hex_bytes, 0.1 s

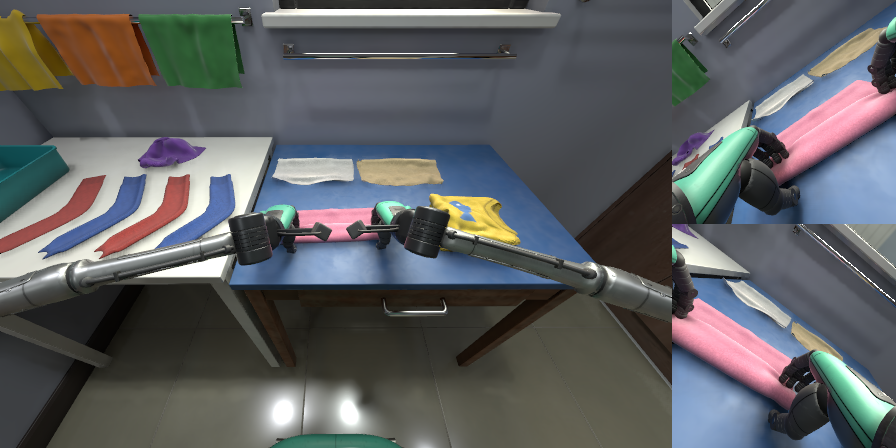R 101 435 381, -8 98 21, -4 -21 98, 40, tips 15 19 124, 21 74 125, 4 74 125, -12 74 122, -28 77 109. L -101 435 371, 6 98 21, 4 21 -98, 41, tips 15 -19 124, 21 -75 125, 4 -75 125, -13 -75 122, -27 -76 109. Base. Head 0 33. Camera 1206, 0 72 69, 100 0 0

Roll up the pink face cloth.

8017EB8037DE7F9819A8B8008148008007E98008007ED8008007EA8008007ED8008008078018207E880AA6C800800800800819800800815800800822800800816800800800800800800
